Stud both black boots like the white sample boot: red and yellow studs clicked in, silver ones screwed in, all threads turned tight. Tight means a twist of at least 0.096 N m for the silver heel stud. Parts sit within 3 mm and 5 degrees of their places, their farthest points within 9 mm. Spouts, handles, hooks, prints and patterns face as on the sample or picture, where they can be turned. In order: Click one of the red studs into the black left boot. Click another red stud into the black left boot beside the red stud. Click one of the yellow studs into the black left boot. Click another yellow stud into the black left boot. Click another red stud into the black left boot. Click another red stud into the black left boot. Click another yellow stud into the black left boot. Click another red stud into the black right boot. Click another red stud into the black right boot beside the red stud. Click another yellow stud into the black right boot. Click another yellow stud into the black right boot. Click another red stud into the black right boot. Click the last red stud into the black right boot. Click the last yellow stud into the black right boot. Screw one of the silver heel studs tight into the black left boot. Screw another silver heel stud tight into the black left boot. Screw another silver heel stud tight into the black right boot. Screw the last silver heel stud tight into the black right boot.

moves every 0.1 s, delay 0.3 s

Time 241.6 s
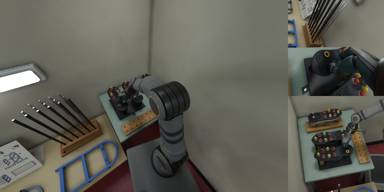C548 R464638358501600499411502546005t510527604i515551605m506538553e517550291

R498500498500534500500e481501483
R498500499500538500500
R498500499500541500500t509516494
R498499500501546499500
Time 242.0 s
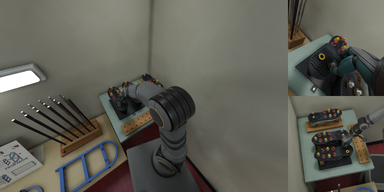C548 R464638358501600499449501586004t510528604i515552605m506538553e515549282

R498499500501553499500
R497499500502561499500
R497499500502566499500
R497499500501568499500
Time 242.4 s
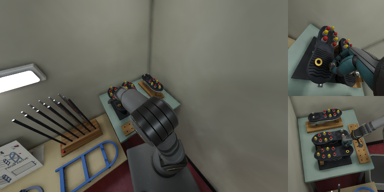C548 R464638358500600498500502600005t513528604i515552605m506538553e501552274

R497499500500568499500
R497500501500568500500
R497500501500567500500
R498500501500567500500
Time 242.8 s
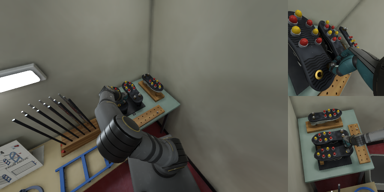C548 R464638358499600500572501569005t513527604i515552605m506538553e482566273

R498500502499567500500
R499500502499563500500t505512496i500486495
R500499502499543500500t501503499i500496499
Rt500499500i501500500
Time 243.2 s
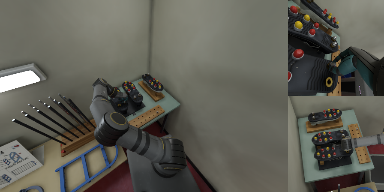C548 R464638358499600501600501495005t514528604i515552605m506538553e474580288

Rt499498500i501501500
Rt500498500i501501500
Rt500498500i501502500
R500499500500495500500t500497500i501503500
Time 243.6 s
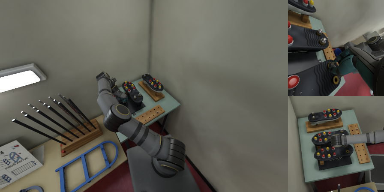C548 R464638358499600501591501459008t513526604i515555606m506538553e475585297

R500499500500476500500
R501498500500454500500t500497500i499501500m500499503
R501498500500438500500i498500499m500500505e500471447
R501499500500433499500
R501499500500432499500i498500500m499500505
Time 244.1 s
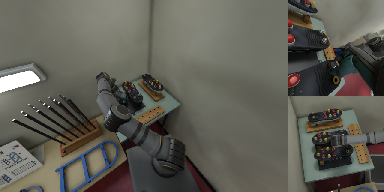C548 R463638358499600500596501473012t513523604i516558606m506538553e474582291

R501499500500432499500m499499504
R501499500500431500500
R500500500501432500500m500499502
R500501500500432500500
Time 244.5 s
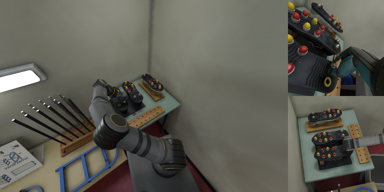C548 R464637358499600499587501549013t513522604i513558605m505538559e479569275

R500501500500434500500m500500501
R500500500500441500500m500500501
R500500500500449501500
R500500500500455501500
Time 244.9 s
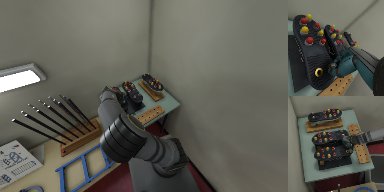C548 R464638358501600499524501597013t513522604i513558606m505536561e497555272

R501499501500460501500
R501498502501463501500
R501497502501465500500
R501498501500464500500
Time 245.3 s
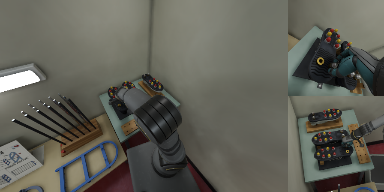C548 R463638358501600499463502593013t513522604i513558606m505536562e513549280

R500499501500457500500e508503522
R500500501499449501500
R500499502500441501500
R500499501500436501500
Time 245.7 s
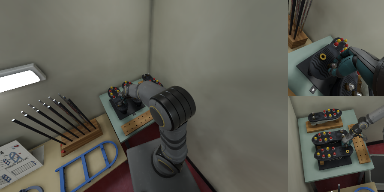C548 R464638358502600500428501569013t513522604i513558606m505536562e518549286

R500499501500433501500
R501500501499432500500
R501501501499432500500
R501501500500432500500t499500501
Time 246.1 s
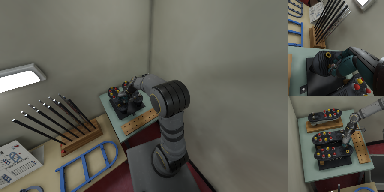C548 R463638358501600501400501506013t513522604i513558606m505536562e517554299

R501501500500433500500
R502501500500433500500t499500500
R501501500499433499500
R501500500499433499500t500503500i500498500
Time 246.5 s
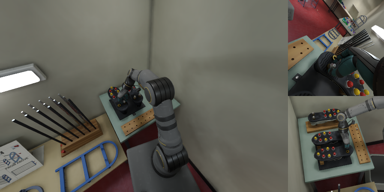C548 R463638358500600501428501431013t513521605i513558606m505536562e511565314

R500500500500449499500t500505500i500494500
R500499500500471500500t500505500
Rt500506500i500494500
R501499500500498500500t500501500i501494500
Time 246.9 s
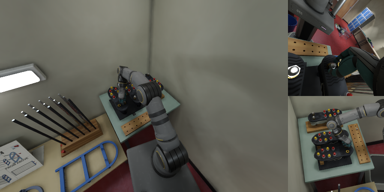C548 R464638358500600500500500400012t513522605i513557606m505536562e502578320

Rt500506498i501493498
Rt501513495i502487495m500500498
Rt502520493i503481492m500500497
hold
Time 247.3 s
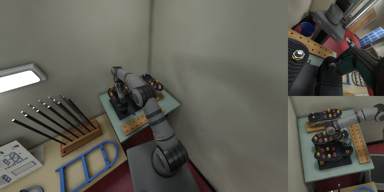C548 R463638358500600500516500401007t513525605i513552606m505536562e501579321

R501499500500516500500m500500497
R501499500500538500500t502519493m500500497
R501499500500558500500e524470489
R501499500500566501500
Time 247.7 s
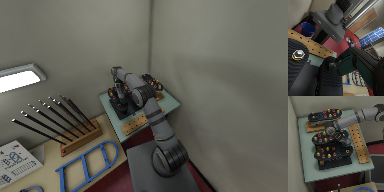C548 R463638358500600501513501401005t513526604i513551605m505536559e502578321

R501499500500568501500m500500497
R501499500500568501500
R500499500500568500500
R500499499500568500500m500501498
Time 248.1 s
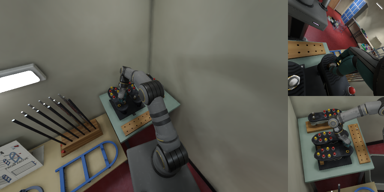C548 R463638358500600501444501417005t512526604i513551605m505537556e510567315

R500499499500568500500
R500499499500568501500
R500499499500565501500
R501500499500561500500
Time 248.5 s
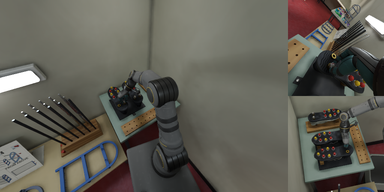C548 R463638358501600500401501484005t511526604i513550605m505537554e516555302

R501500499500555500500t506520493m500500499
R500500499501546500500
R499499498501538500500
R499499498501533500500
